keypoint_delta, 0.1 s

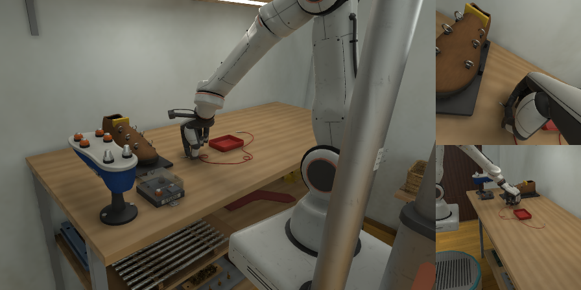R -79 446 972, 0 100 1, -35 0 94, 0, tips 24 57 155, 26 76 157, 9 61 105, -14 57 94, -30 55 85. Base. Camera 445, 2 37 93, 100 -4 0

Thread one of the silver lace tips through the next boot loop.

R499489500t501504498i501495497m500500496r500500496l501501497 B500500500
